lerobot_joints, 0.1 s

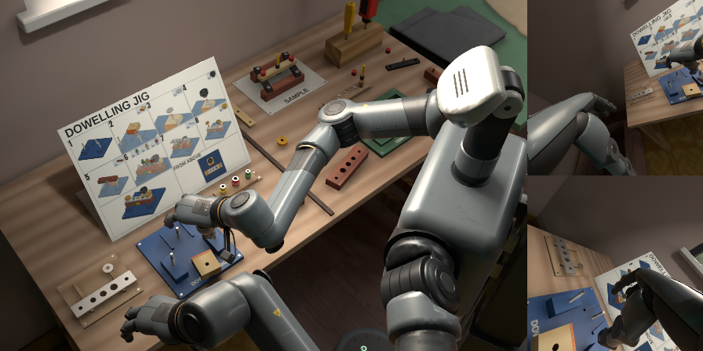R joints 65 11 -76 92 10 -94 76, 557 145 123, 30 -20 -93, 95 18 27, 43, tips 17 6 124, 27 86 125, 6 44 74, -13 40 66. L joints -52 75 69 136 88 -71 23, 395 436 280, 0 0 -100, -100 0 0, 96, tips 17 13 122, 29 -106 123, 6 -107 125, -18 -107 121. Torso joints 657. Base. Camera 55 770 1226, 29 -58 -76, -89 -46 1
{"right_j1.pos": 65.2, "right_j2.pos": 10.6, "right_j3.pos": -75.6, "right_j4.pos": 92.3, "right_j5.pos": 10.1, "right_j6.pos": -94.4, "right_j7.pos": 76.3, "right_grip.pos": 45, "right_thumb_x.pos": 17.1, "right_thumb_y.pos": 5.8, "right_thumb_z.pos": 123.7, "right_index_x.pos": 27.1, "right_index_y.pos": 86.2, "right_index_z.pos": 125.1, "right_middle_x.pos": 5.6, "right_middle_y.pos": 44.1, "right_middle_z.pos": 74.4, "right_ring_x.pos": -13.0, "right_ring_y.pos": 39.5, "right_ring_z.pos": 66.5, "left_j1.pos": -52.5, "left_j2.pos": 75.5, "left_j3.pos": 68.9, "left_j4.pos": 136.3, "left_j5.pos": 88.0, "left_j6.pos": -71.4, "left_j7.pos": 23.1, "left_grip.pos": 100, "left_thumb_x.pos": 16.9, "left_thumb_y.pos": 12.7, "left_thumb_z.pos": 121.9, "left_index_x.pos": 29.1, "left_index_y.pos": -106.0, "left_index_z.pos": 123.5, "left_middle_x.pos": 5.6, "left_middle_y.pos": -107.0, "left_middle_z.pos": 124.6, "left_ring_x.pos": -18.0, "left_ring_y.pos": -107.0, "left_ring_z.pos": 121.0, "t1.pos": 656.8, "forward.pos": 0.0, "left.pos": 0.0, "turn_left.pos": 0.0}

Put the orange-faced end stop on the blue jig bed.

{"right_j1.pos": 67.5, "right_j2.pos": 12.4, "right_j3.pos": -81.0, "right_j4.pos": 96.5, "right_j5.pos": 8.7, "right_j6.pos": -91.9, "right_j7.pos": 69.2, "right_grip.pos": 43, "right_thumb_x.pos": 17.1, "right_thumb_y.pos": 6.4, "right_thumb_z.pos": 123.7, "right_index_x.pos": 27.1, "right_index_y.pos": 85.6, "right_index_z.pos": 125.1, "right_middle_x.pos": 5.6, "right_middle_y.pos": 44.1, "right_middle_z.pos": 75.3, "right_ring_x.pos": -13.1, "right_ring_y.pos": 40.6, "right_ring_z.pos": 66.5, "left_j1.pos": -52.4, "left_j2.pos": 75.5, "left_j3.pos": 68.9, "left_j4.pos": 136.2, "left_j5.pos": 88.1, "left_j6.pos": -71.5, "left_j7.pos": 23.1, "left_grip.pos": 100, "left_thumb_x.pos": 16.9, "left_thumb_y.pos": 12.7, "left_thumb_z.pos": 121.9, "left_index_x.pos": 29.1, "left_index_y.pos": -106.0, "left_index_z.pos": 123.5, "left_middle_x.pos": 5.6, "left_middle_y.pos": -107.0, "left_middle_z.pos": 124.6, "left_ring_x.pos": -18.0, "left_ring_y.pos": -107.0, "left_ring_z.pos": 121.0, "t1.pos": 656.0, "forward.pos": 0.0, "left.pos": 0.0, "turn_left.pos": 0.0}
